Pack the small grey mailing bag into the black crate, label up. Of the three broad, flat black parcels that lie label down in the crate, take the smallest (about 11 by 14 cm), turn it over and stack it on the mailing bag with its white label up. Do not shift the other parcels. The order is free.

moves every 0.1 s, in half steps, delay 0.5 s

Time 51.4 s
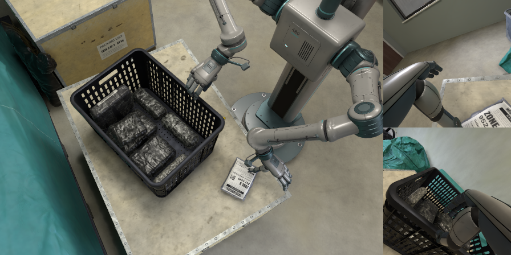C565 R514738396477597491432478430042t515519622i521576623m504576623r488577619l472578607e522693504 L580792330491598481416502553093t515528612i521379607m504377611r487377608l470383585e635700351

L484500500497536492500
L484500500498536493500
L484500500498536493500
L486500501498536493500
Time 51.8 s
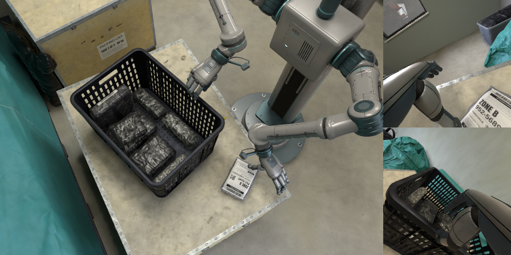C565 R514738396477597491432478430042t515519622i521576623m504576623r488577619l472578607e522693504 L576792329491598482434508575093t515528612i521379607m504377611r487377608l470383585e634699351

L484500500497536495500
L484500500497538495500
L486500498498536493500
L484500500498536493500
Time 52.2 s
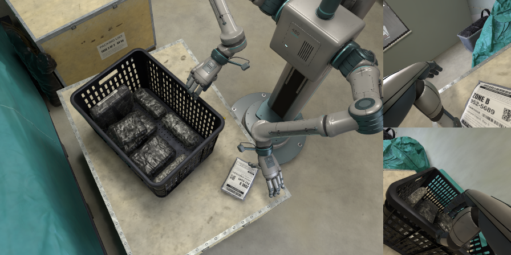C565 R514738396477597491432478430042t515519622i521576623m504576623r488577619l472578607e522693504 L573792329492598482458513590093t515528612i521379607m504377611r487377608l470383585e634697352

L484500500498536493500
L486500501498536493500
L486500501497536495500
L487500499497536495500
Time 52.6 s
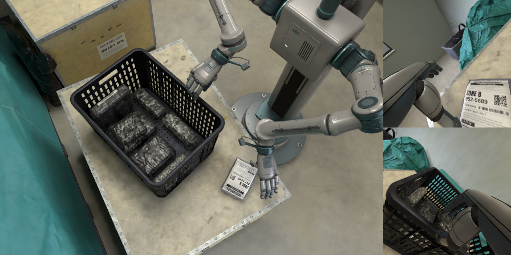C565 R514738396477597491432478430042t515519622i521576623m504576623r488577619l472578607e522693504 L569792329493598482486517598093t515528612i521379607m504377611r487377608l470383585e636695352

L487500499498536493500e521502494
L487500502498536493500e522504493
Re497506500 L489500504497536495500
L489500504497538495500
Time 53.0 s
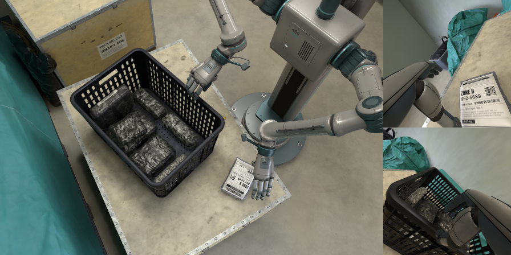C565 R514738396477597491432478430042t515519622i521576623m504576623r488577619l472578607e522693504 L566792329494598482514518597093t515528612i521379607m504377611r487377608l470383585e639694352

L490502502495538493500
L492500503497536495500
L493500505497536495500
L493500505497536495500
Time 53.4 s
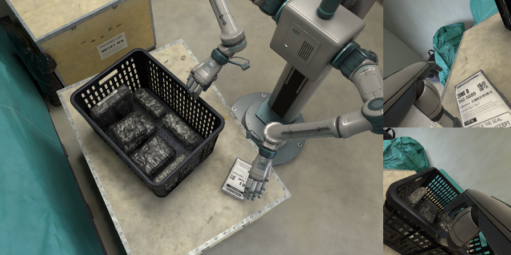C565 R514738396477597491432478430042t515519622i521576623m504576623r488577619l472578607e522693504 L563792329494598482541519589093t515528612i521379607m504377611r487377608l470383585e643694351

L493502505497536495500
L495502506497536495500
L496500507497536495500
L498500506497538495500
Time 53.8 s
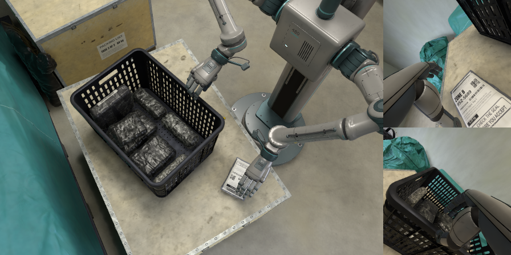C565 R514738396477597491432478430042t515519622i521576623m504576623r488577619l472578607e521694504 L561792330494598481566518573093t515528612i521379607m504377611r487377608l470383585e647694350

L498500506497538495500e511498499
L499502507497536495500
L498502509497536495500
L498502509497536495500
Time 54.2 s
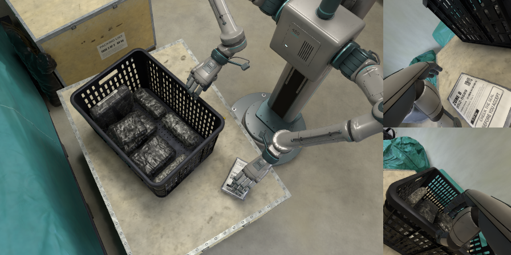C565 R514738396477597491432478430042t515519622i521576623m504576623r488577619l472578607e521694504 L560793331493598480584517552093t515528612i521379607m504377611r487377608l470383585e650693350

L499502507497536495500
L498502506497536495500
L498502506495536493500
L499502507495536493500
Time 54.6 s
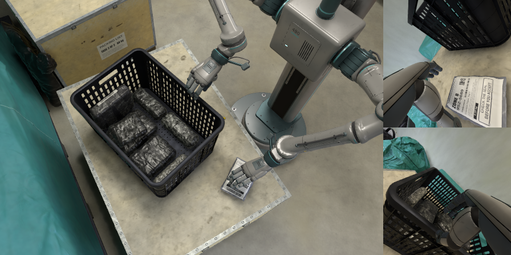C565 R514738396477597491432478430042t515519622i521576623m504576623r488577619l472578607e521694504 L559793333492597479596513525093t515528612i521379607m504377611r487377608l470383585e652692350

L499502507497536495500
L499502507497536495500
R500500500 L499502507497536495500
L499502507497534495500
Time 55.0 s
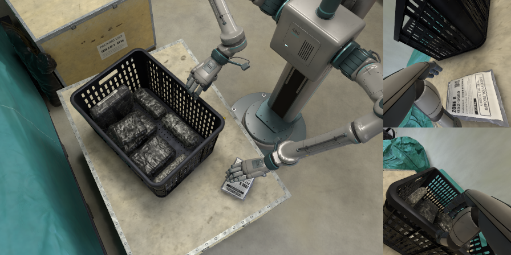C565 R514738396477597491432478430042t515519622i521576623m504576623r488577619l472578607e521694504 L559793335490597478600509497093t515528612i521379607m504377611r487377608l470383585e650690352

L498500506498528496500
L499500504498520496500
L500500503499512499500e488496505
hold
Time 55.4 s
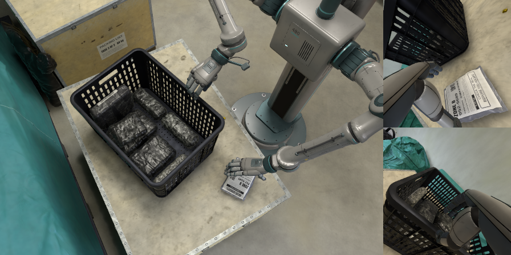C565 R514738396477597491432478430042t515519622i521576623m504576623r488577619l472578607e521694504 L559794336489597478595504469093t515528612i521379607m504377611r487377608l470383585e647689353

hold
hold
R500512500 L499518499
R499526499 L499534499
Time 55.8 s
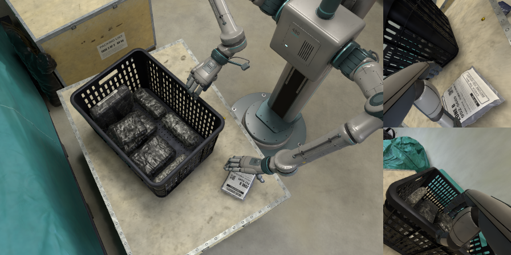C565 R514738396477597491432478430042t515519622i521576623m504576623r488577619l472578607e521694504 L558794337488597478587500451093t515528612i521379607m504377611r487377608l470383585e644689353

R497534497 L499542499
R499534499 L500542497
R500530500 L501542499
R500530500 L500540500
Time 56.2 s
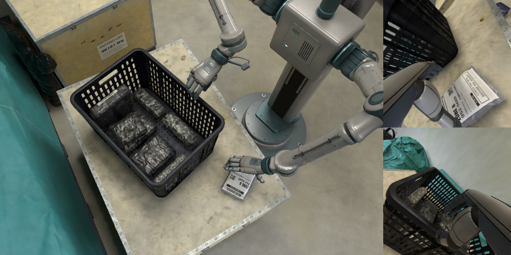C565 R514738396477597491432478430042t515519622i521576623m504576623r488577619l472578607e521694504 L558794337487597478587500451093t515528612i521379607m504377611r487377608l470383585e643688354

R499530499 L499538499
R499526499 L499534499
R500514500 L499520499
hold
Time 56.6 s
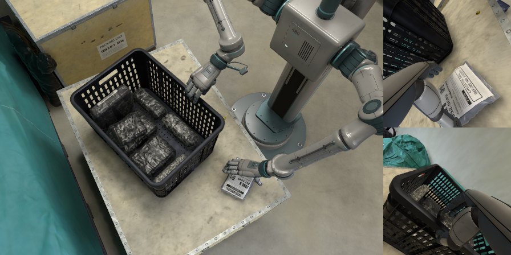C565 R513745396477597491432478430042t515519622i521576623m504576623r488577619l472578607e521696504 L558803337488597479587500451093t515528612i521379607m504377611r487377608l470383585e642695351

L500500500
hold
L500502500
Lt501499500
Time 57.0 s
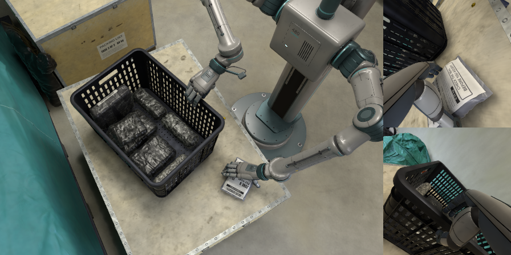C565 R513751396477597491432478430042t515519622i521576623m504576623r488577619l472578607e520698503 L558811337488597479587500451093t515528612i521379607m504377611r487377608l470383585e641702349

hold
hold
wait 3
Lt500497504i500509507m500510507r500509507l501509508
Lt500488508i500511508m500512509r500511508l501511510
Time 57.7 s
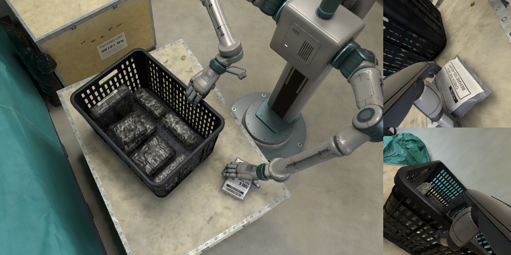C565 R513751396477597491432478430042t515519622i521576623m504576623r488577619l472578607e520698503 L558811337487597479587500451093t515529611i521379607m504377611r487377608l470383585e640703348

Lt500487507i500512508m500512508r500512508l501511509
Li500513507m500512506r500513506l501510507
Lt500494503i500513507m500513504r500512504l501509506
Lt500505499i500504502m500512502r500511503l500509505
Lt500511494i500499499m500507501r500508501l500507504
Lt500499499i500507502m500503500r500506500l500503502
Lt500485503i500512504m500505500r500505500l500502501
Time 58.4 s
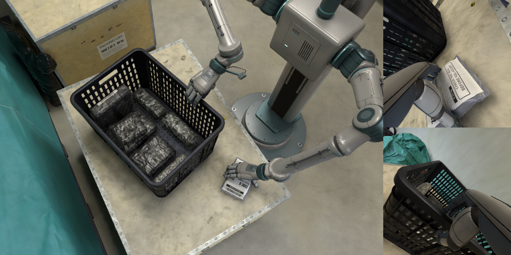C565 R513751396477597491432478430042t515519622i521576623m504576623r488577619l472578607e520698503 L558811337487597479587501451093t515521617i521388615m504389620r487389616l471394595e641703348

Lt500478506i500514504m500506500
hold
hold
Lt499489501i500510502m500507500r500506500l500503501
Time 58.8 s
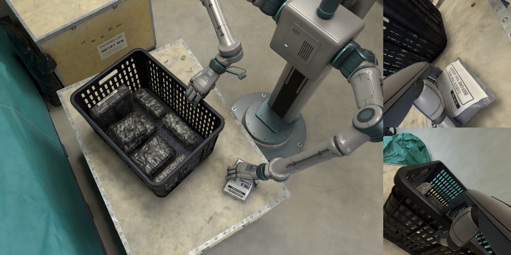C565 R513751396477597491432478430042t515519622i521576623m504576623r488577619l472578607e520698503 L557811337487597479587501451093t515525616i521392617m504401623r487401619l472404602e641703348

Lt499489501
Lt500486502i500512503m500509500r500508500l500505502
L500502500500500500500t500486502i500512502m500509500r500507501
Li500511502r500507501l500503501
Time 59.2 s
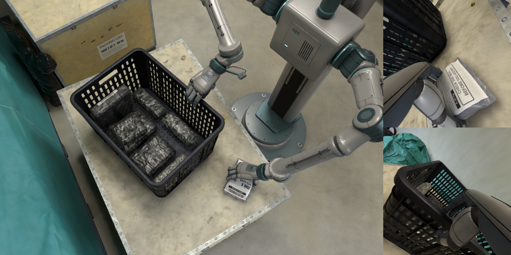C565 R513751396477597491432478430042t515519622i521576623m504576623r488577619l472578607e520698503 L558811337487597479587501451092t516509621i521401620m504404623r487403619l472406602e641703348

Lt500484503i500512502m500508500r500507501l500504501
Rt500505500i500495500m500495500r500495500l500495501 Lt500488502m500508500r500510500l500506502
Lt499491502i501508502m500507500r500509500
Ri500495500m500495500r500495500l500494500 Lt499486501i501509501m500507499
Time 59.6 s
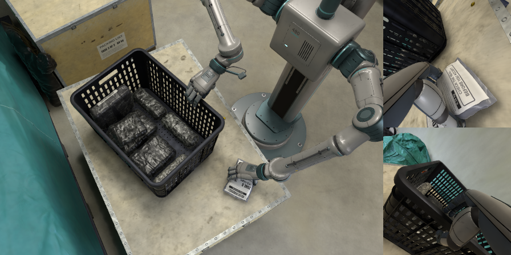C565 R513751396477597491432478430042t515519622i521576623m504576623r488577619l472578607e520698503 L558811337488597478587500451086t516507622i521404621m504407623r487407619l472409604e640702348

Rt500504500i500495500m500495500r500495500l500496500 Lt499483501i500510501r500502500
Rt500504500i500495500m500495500r500495500l500496500
Ri500495500m500495500r500495500l500493500 Lt499488501i500507501
Rt500504500i500495500m500495500r500495500 Lt499492501i501506501m500504500r500501500l501502501
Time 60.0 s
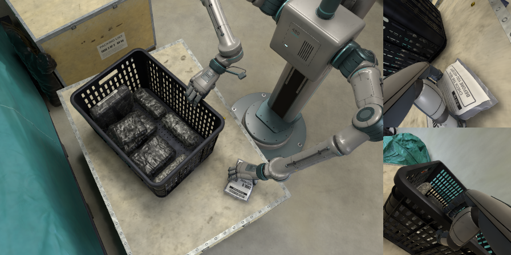C565 R513751396477597491432478430038t515522622i521574623m504574623r488574619l472576608e520698503 L557811337488597478587500451083t516508622i520408622m504412623r487412619l472413605e640702349

Rt500504500i500495500m500495500r500495500l501494500 Lt499494501i501505501m500503500
Rt500504500i500495499m500495500r500495500l501495500 Lt499495500i501505501
Rt500504500i500495499m500495500r500495500l500496500 Lt499496500i501505501r500501500
Rt500505500m500495500r500495500l500495500 L500504500t499492501i501507501m500504500
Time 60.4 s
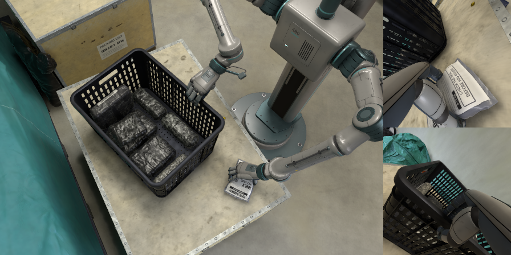C565 R513751396477597491432478430026t515527622i521568623m504568623r488568619l472570608e520698503 L558811337488597478587500451079t516506622i520410622m504413623r487412619l472415606e640702349

Rt499500500i500499500m500495500r500495500l500495500 Lt499488501i500509501m500505499r501502500
Rt500504499i500502501m500499500r500499500l500498500
Rt501517494i499496499m500496498r500497499 Lm500505500
Rt503529487i499489496m500493496r500495498 Lt499491501i501506501m500504500
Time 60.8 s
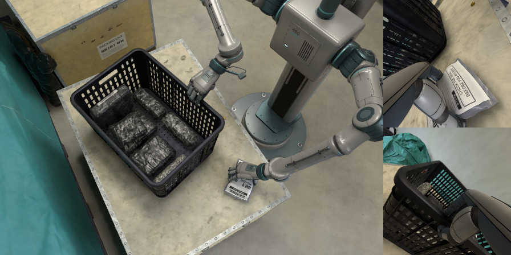C565 R513751396477597491432478430016t515531622i521561622m504561623r488562619l473562608e520698503 L558811337488597478587500451082t517507622i520408622m504413623r487411619l472415606e640702349

Rt504532484i499485495m501491495r501494498 Lt498493501i501505501m500503500
Rm501490495l500499500 L500494500t498495501i501504501r500501500
Rt504531485m501489496l500497500 L500474500
R499500499499500501500 L499452501t498491501i500507501m500504500r500502500
L497434500t499485501i500510501m500506500
